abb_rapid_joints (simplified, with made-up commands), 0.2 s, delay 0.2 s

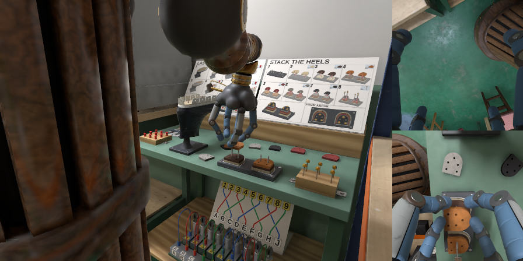R joints 4 -15 -2 109 9 -91 63, 440 -209 94, 6 16 -99, 42 -90 -12, 48, tips 0 -27 177, 29 0 177, 6 40 180, -40 -6 180. L joints 98 -36 -52 137 -29 -110 27, 348 353 277, 0 0 -100, 0 -100 0, 195, tips 0 110 179, 110 0 179, 0 -110 179, -110 0 179. Torso joints 651. Base. Camera -295 -320 321, 92 29 -27, 30 -96 0
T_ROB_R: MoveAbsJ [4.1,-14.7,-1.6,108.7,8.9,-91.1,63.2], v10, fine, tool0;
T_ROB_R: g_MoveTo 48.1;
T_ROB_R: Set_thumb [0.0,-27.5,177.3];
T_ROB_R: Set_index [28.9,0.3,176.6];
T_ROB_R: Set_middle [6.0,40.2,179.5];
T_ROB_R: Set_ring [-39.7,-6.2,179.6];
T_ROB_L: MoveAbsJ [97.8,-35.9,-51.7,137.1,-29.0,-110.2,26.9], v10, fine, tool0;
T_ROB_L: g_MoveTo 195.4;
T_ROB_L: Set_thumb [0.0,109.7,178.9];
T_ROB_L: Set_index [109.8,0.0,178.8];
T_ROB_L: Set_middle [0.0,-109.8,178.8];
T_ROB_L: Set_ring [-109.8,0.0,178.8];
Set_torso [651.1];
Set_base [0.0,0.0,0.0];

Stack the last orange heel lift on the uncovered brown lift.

T_ROB_R: MoveAbsJ [4.3,-14.5,-1.2,107.5,9.7,-90.6,62.2], v30, fine, tool0;
T_ROB_R: g_MoveTo 33.5;
T_ROB_R: Set_thumb [0.0,-27.3,177.2];
T_ROB_R: Set_index [29.4,0.3,176.6];
T_ROB_R: Set_middle [-0.2,30.9,176.7];
T_ROB_R: Set_ring [-30.4,0.1,176.7];
T_ROB_L: Set_thumb [0.0,109.8,178.8];
T_ROB_L: Set_index [109.9,0.0,178.8];
T_ROB_L: Set_middle [0.0,-109.9,178.8];
